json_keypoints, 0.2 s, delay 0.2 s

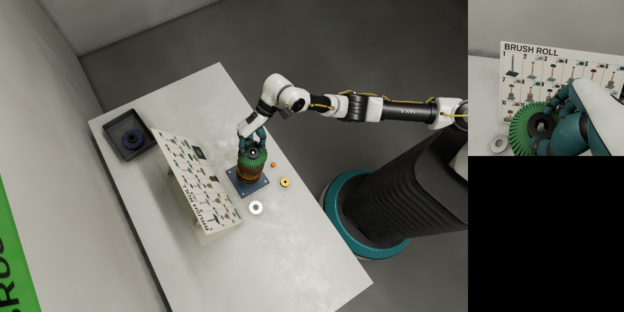R 570 -575 288, 21 46 -86, 91 -42 0, 23, tips 17 20 124, 15 72 125, 6 45 63, -10 43 56, -22 42 51. Base. Camera 870 -367 1145, -26 -26 -93, -74 67 2
{"arm": {"points": [544.6, -629.7, 391.6, 550.0, -565.9, 287.9, 589.2, -583.9, 287.8], "thumb": [16.6, 20.1, 124.4], "index": [15.4, 71.7, 125.5], "middle": [6.5, 44.6, 62.9], "ring": [-10.1, 42.5, 56.1], "little": [-21.9, 42.0, 51.2]}, "base": [0.0, 0.0, 0.000]}

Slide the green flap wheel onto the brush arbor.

{"arm": {"points": [544.7, -629.3, 364.9, 556.8, -568.5, 261.1, 582.5, -580.4, 261.1], "thumb": [18.4, 39.9, 119.5], "index": [17.8, 51.9, 120.5], "middle": [6.5, 44.4, 63.0], "ring": [-10.6, 42.0, 56.6], "little": [-21.5, 41.9, 51.2]}}
